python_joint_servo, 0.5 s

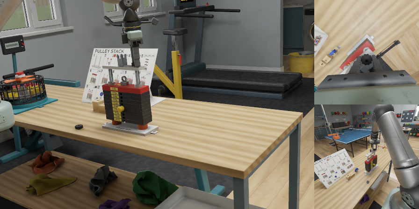R joints 23 38 -26 83 17 62 165, 491 -376 1057, 0 0 -100, -60 -80 0, 32. Torso joints 583. Base. Camera -536 -1310 1294, 74 61 -28, 61 -78 -9
arm.servo_j([0.402, 0.661, -0.448, 1.453, 0.304, 1.090, 2.875])
arm.gripper.move(0.032)
torso.move(0.583)
base.move(0.000, 0.000, 0.000)

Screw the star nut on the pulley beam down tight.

arm.servo_j([0.422, 0.659, -0.421, 1.449, 0.290, 1.095, 2.773])
arm.gripper.move(0.046)
